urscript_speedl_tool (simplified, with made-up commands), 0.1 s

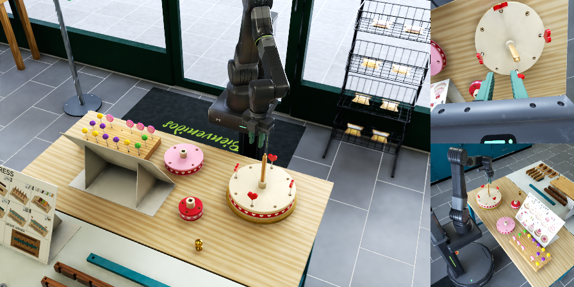R 145 1056 1231, -1 100 -4, 80 -1 -60, 29. Base. Camera 1346, -1 65 76, 100 1 0

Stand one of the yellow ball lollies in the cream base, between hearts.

speedl(in_tool([-0.063, -0.225, 0.030, 0.04, 0.02, 0.22]), a=5)
rq_move(181)
set_base([0.000, 0.000, 0.00])
